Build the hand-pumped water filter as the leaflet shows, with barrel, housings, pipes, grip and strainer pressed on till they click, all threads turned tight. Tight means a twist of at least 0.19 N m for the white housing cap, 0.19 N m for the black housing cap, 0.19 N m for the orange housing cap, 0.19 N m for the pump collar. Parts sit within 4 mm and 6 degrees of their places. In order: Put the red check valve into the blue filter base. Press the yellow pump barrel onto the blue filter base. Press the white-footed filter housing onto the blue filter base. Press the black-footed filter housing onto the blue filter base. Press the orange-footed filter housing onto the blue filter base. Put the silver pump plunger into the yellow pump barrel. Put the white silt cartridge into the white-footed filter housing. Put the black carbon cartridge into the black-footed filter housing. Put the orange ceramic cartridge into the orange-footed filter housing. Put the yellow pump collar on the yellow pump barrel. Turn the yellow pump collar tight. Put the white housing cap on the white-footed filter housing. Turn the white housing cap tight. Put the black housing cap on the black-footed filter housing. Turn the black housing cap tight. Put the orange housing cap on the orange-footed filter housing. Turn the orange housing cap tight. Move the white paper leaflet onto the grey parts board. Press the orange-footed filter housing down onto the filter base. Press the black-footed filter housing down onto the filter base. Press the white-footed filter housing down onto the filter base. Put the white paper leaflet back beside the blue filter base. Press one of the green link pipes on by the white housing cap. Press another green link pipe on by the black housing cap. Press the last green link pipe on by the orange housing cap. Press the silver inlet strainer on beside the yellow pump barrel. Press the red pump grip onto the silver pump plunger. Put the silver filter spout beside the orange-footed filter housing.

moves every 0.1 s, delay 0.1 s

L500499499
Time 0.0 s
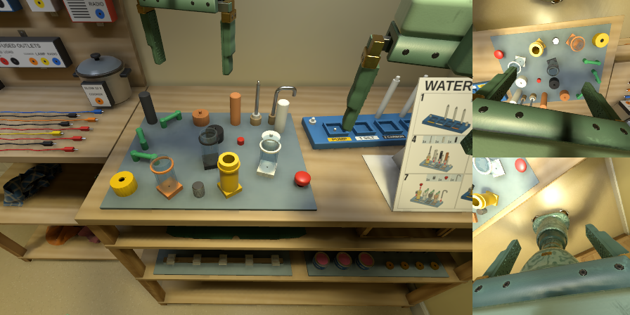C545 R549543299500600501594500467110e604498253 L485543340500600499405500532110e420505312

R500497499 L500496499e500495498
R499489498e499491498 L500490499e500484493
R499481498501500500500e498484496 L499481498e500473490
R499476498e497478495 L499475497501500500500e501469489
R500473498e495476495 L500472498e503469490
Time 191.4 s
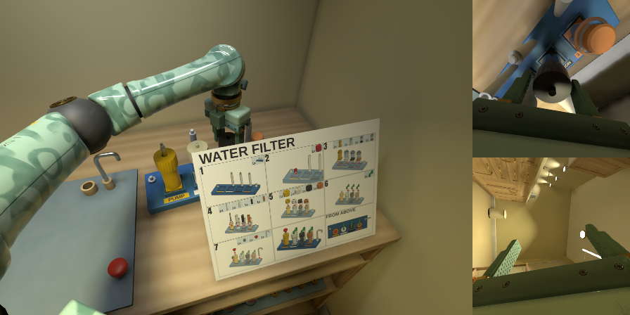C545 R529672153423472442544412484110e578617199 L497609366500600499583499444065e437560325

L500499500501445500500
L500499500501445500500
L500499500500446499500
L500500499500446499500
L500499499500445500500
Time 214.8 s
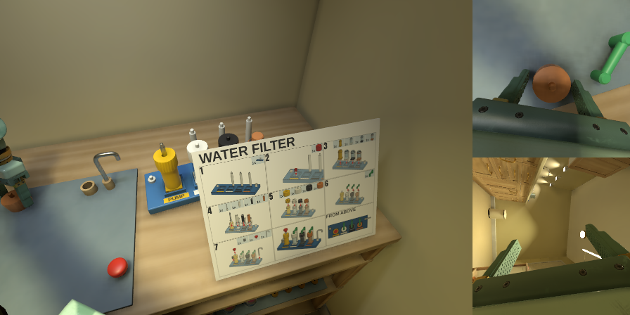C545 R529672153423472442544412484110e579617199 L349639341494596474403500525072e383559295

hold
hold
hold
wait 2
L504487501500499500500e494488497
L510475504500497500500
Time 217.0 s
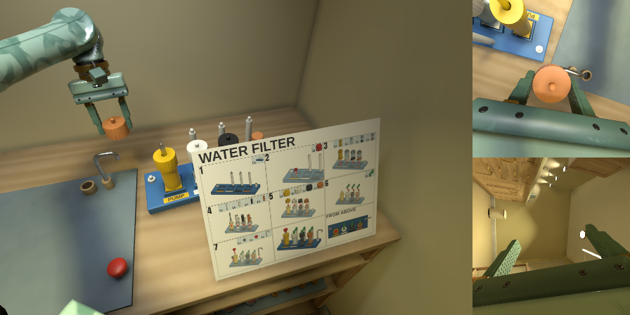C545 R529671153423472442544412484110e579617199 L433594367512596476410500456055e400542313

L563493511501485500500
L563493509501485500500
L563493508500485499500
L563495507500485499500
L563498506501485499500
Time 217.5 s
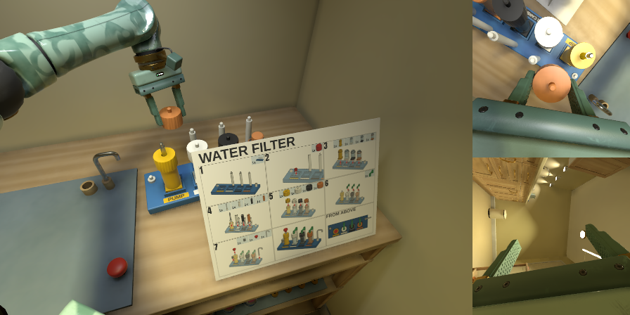C545 R529671153423472442544412484110e579617199 L465590372517596479424499435055e414540321

L564499504501485499500
L564499503501485500500
L563500502501485500500
L561502500501485499500
L552506499501488499500
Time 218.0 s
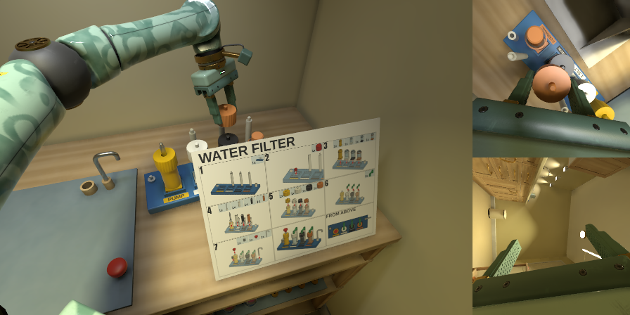C545 R529671153423472442544412484110e579617199 L503591373523596486448499414055e441539327

L541509500501491499500
L529509500500493499500
L519508500500495500500
L509505499
hold
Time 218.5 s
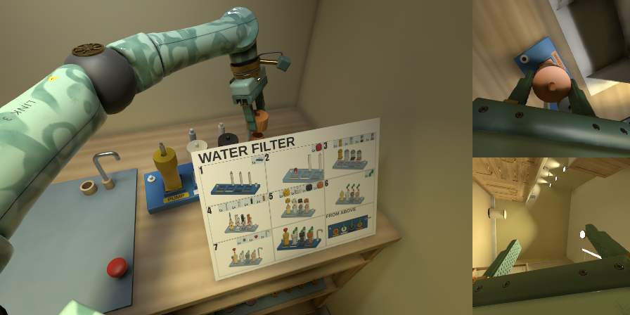C545 R529671153423472442544412484110e579617199 L518595373524596488459499409055e453541327

L499500500
hold
L500501500
L500507500500499499500
L500514500
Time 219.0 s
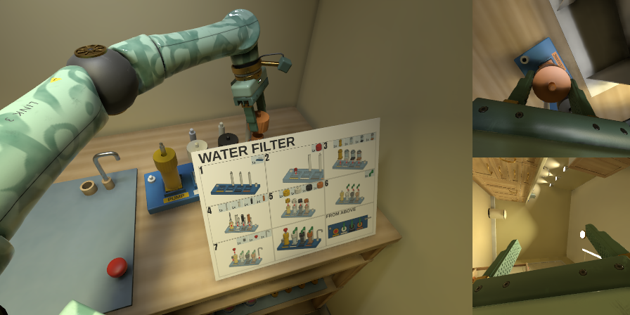C545 R529671153423472442544412484110e579617199 L518596373525596489459500409055e454541326

L500516500
L500516499
L500512499
L500509500
L500507500
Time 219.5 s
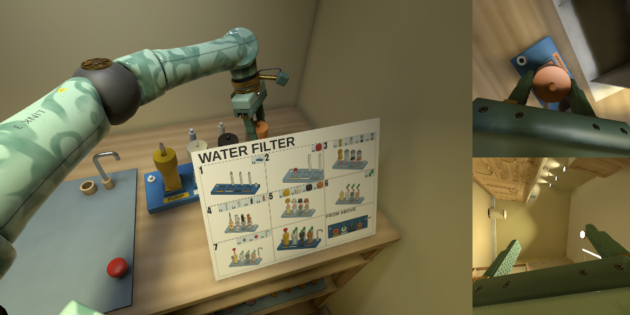C545 R529671153423472442544412484110e579617199 L518604373525596489459500409055e453546326

L500505499
L500504500
L500504500
hold
L500500500
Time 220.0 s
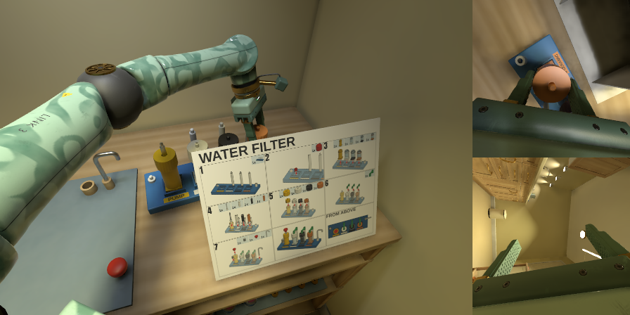C545 R529671153423472442544412484110e579617199 L518607373525596489460500409055e454547326

hold
hold
L500500500500500500510
hold
hold
hold
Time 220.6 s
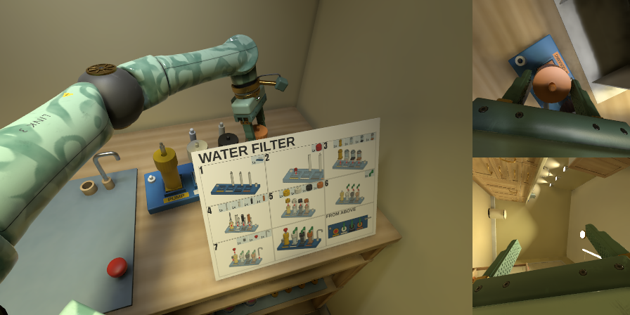C545 R529671153423472442544412484110e579617199 L518607373525596489460500409065e454548326

L499500500501495504500
L499501500504485511500
L500501500505479516500
L499500500504477517500
L499499500502482513487
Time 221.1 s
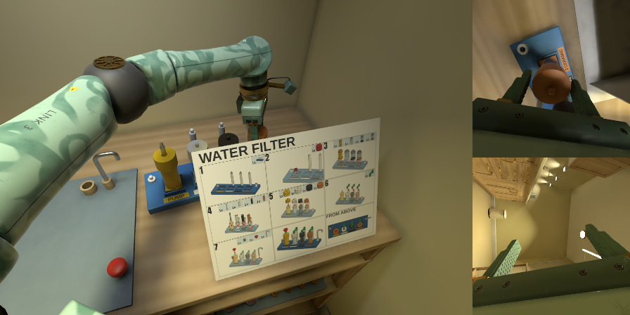C545 R529671153423472442544412484110e579617199 L518607373506600499487499401065e460544326

L499499500501491507500
hold
hold
L499500500500512500500
L499501500500534500500e499500499
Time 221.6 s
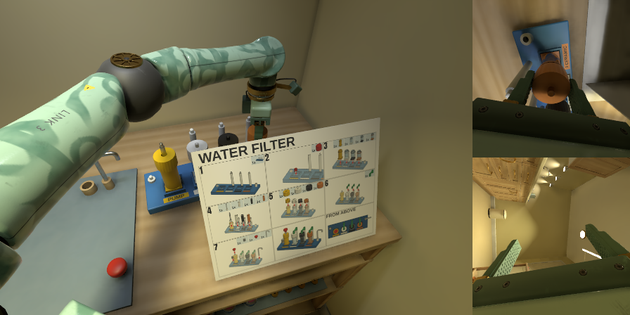C545 R529671153423472442544412484110e579617199 L518607373500600499492499400055e464543325

L499502500500548500500
L500502500500552500500
L500502500500554500500
L500502500500553500500
L499502500500553500500
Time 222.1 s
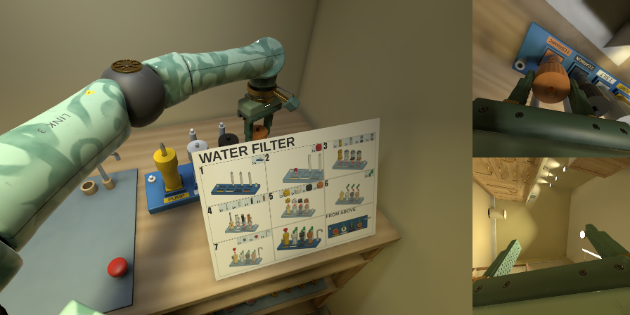C545 R529672153423472442544412484110e579617199 L518608373500600499411500455055e464546325

L500502500500553500500
L500502500500553500500
L500502500500553500500
L500502500500553500500
L500502500500553500500e500503500
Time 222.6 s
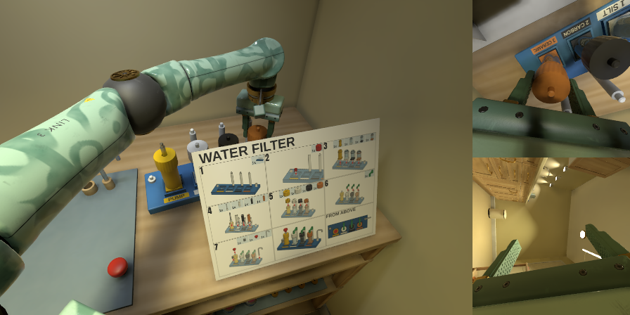C545 R529672153423472442544412484110e579617199 L517608373500600500410501544055e463549325

L500502500500553500500
L501502500500553500500
L501502500500554500500
L501502500500554500500
L501502500500553500500
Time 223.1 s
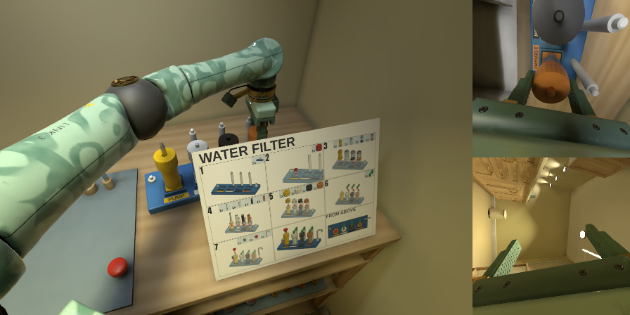C545 R529672153423472442544412484110e579617199 L517608373501600500500500600055e463552324

L501502499500553500500
L501502499500553500500
L501502499500553500500e501502500
L501502499500553500500
L501502499500553500500
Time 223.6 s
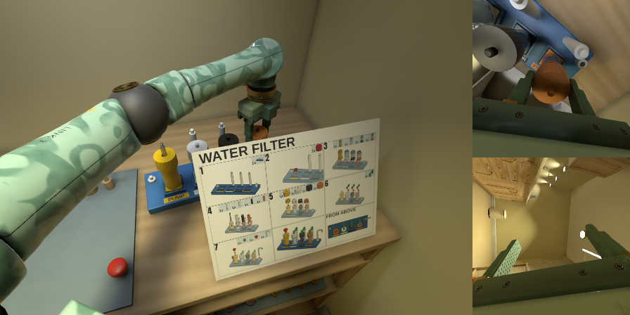C545 R529672153423472442544412484110e579617199 L517608373501600500579500562055e464553324

L500502499500554500500
L500502499500554500500
L500502499500553501500
L500502499500553501500
L500502499500553500500
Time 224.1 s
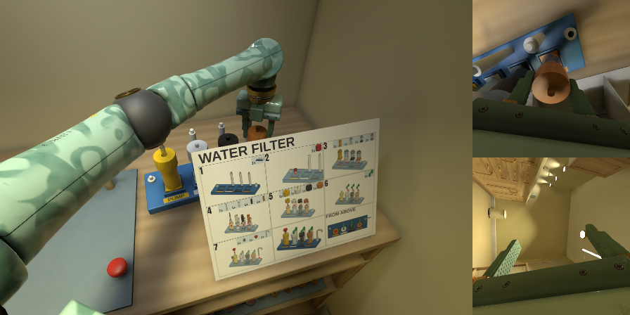C545 R529672153423472442544412484110e579617199 L518608373501600499589499455055e465556323

L500502499500553500500e499502500
L499502499500541501500
L499502499500520500500
hold
hold
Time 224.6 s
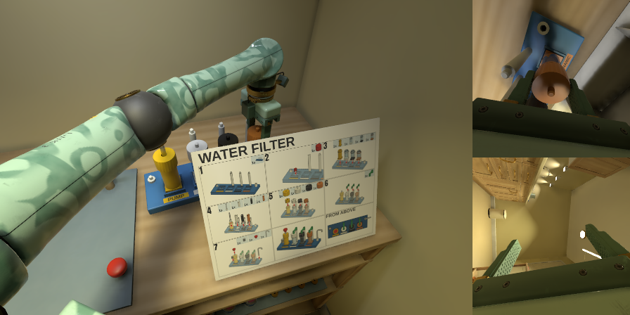C545 R529671153423472442544412484110e579617199 L518608373501600499550499414055e464556323

L500500500500500500500
hold
hold
hold
L499500500500500500510
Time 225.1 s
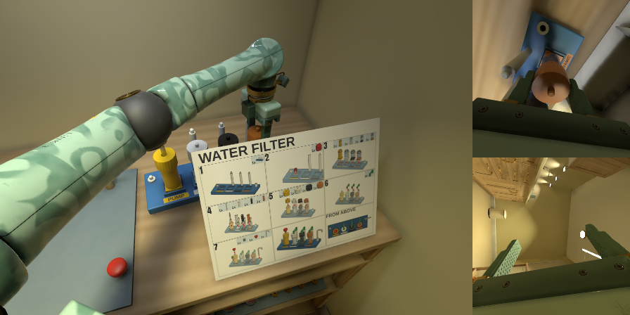C545 R529671153423472442544412484110e579617199 L518608373501600499550499413055e464556323

hold
L500499500500498500500
L500500499501481500500
L500501499501459500500
L500501499500448500500
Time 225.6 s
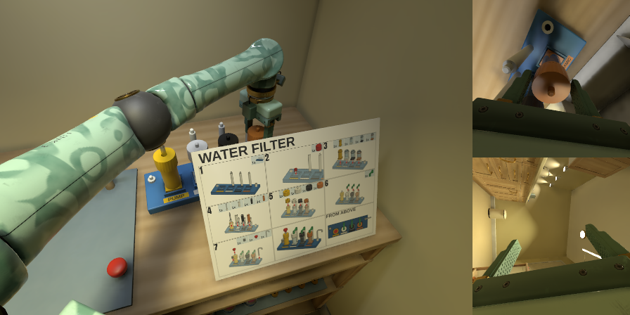C545 R529671153423472442544412484110e579617199 L517608373501600500567500426065e464556323

L500500500500445500500
L500500500500446499500
L500499500501446499500
L500499500500445500500e499494501
L499499499500445500500
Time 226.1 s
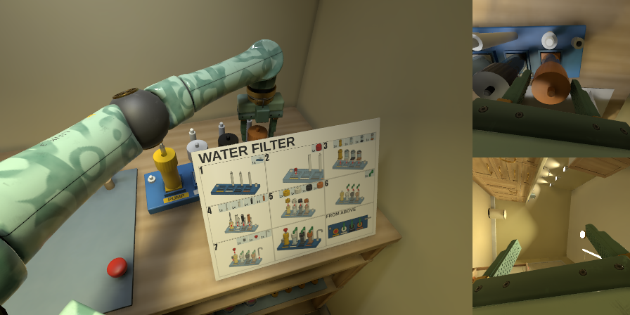C545 R529671153423472442544412485110e579617199 L518608373501600501598499520065e463555324

L500499499500446500500
L500499500500446500500
L500500500500445499500
L499500499500445499500
L499499500500446500500e500493500
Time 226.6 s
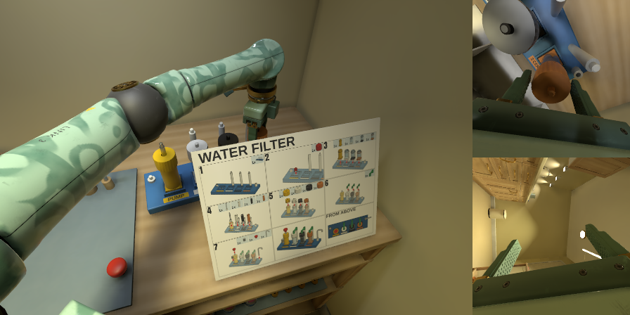C545 R529671153423472442544412484110e580616199 L517608373500600500521499598065e463553324

L500499500500446500500
L501499499500445500500
L500500499500445500500
L499499500500446499500
L499499500500446499500
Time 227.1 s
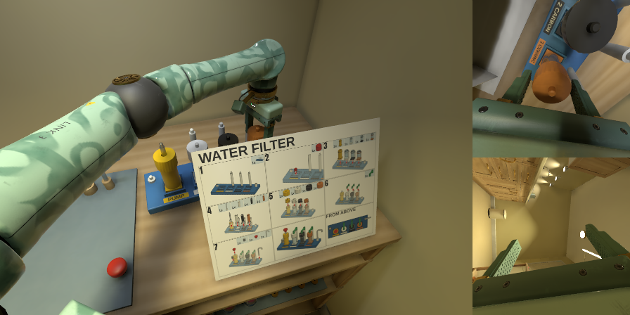C545 R529671153423472442544412485110e579617199 L517608373500600500426500567065e463550324

L500499500500446500500e501492500
L501500499500445500500
L500499499500446499500
L499499500500447499487
L500499500500464499500
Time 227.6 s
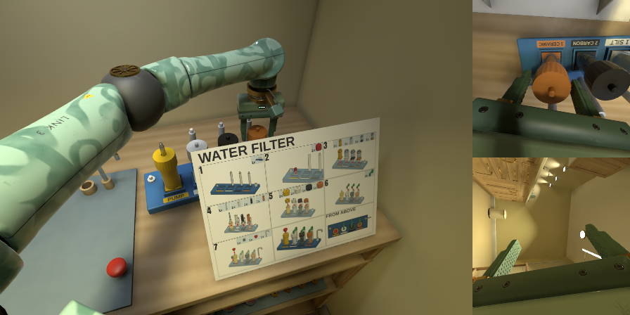C545 R529671153423472442544412484110e580616199 L517608373500600499402500481065e463547325

L500500500500486500500
hold
L500500500500502500500
L500500500500519500500
L500501500500541500500
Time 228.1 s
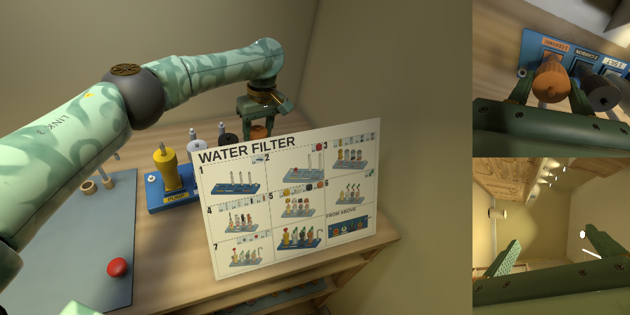C545 R529671153423472442544412484110e580616199 L517608373500600499407500464055e463547325

L500502500500552500500
L500502500500554500500e500503499
L500502500500555500500
L500502500500555500500
L500502500500555500500
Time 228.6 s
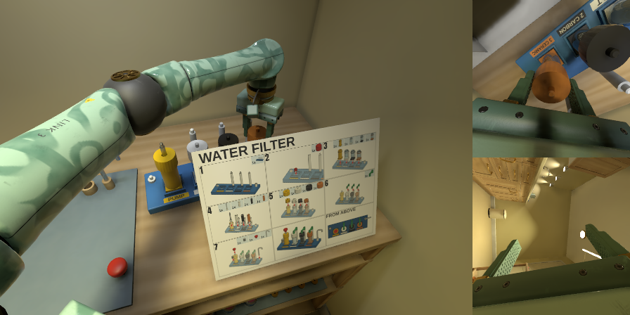C545 R529671153423472442544412484110e579617199 L517608373500600500419501558055e463549325

L500502500500555500500
L500502500500554500500
L500502500500554500500
L500502500500554500500
L500502500500555500500e500502500
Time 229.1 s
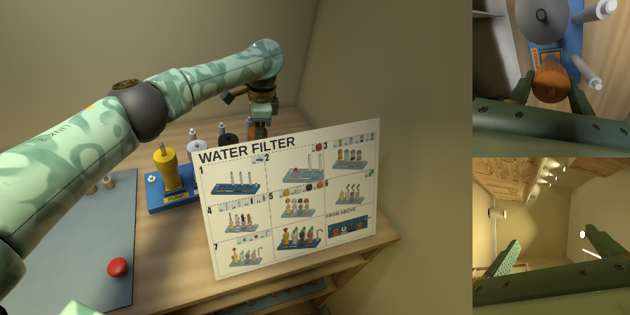C545 R529671153423472442544412484110e579617199 L517608373501600500509500600055e463552324

L500502500500555500500
L500502500500554500500
L500502500500554500500
L500502499500554500500
L500502499500555500500
